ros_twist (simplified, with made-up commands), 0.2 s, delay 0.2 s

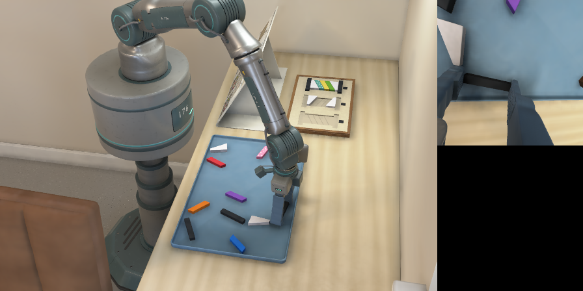R 593 -205 800, -1 16 -99, 1 99 15, 78. Base. Camera 958 -1368 1992, -35 70 -63, 91 41 -5

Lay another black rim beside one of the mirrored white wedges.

twist: {linear: {x: -0.015, y: 0.063, z: 0.073}, angular: {x: 0.00, y: 0.00, z: 0.04}}
gripper: {position: 0.074}
cmd_vel: {linear: {x: 0.000, y: 0.000}, angular: {z: 0.00}}
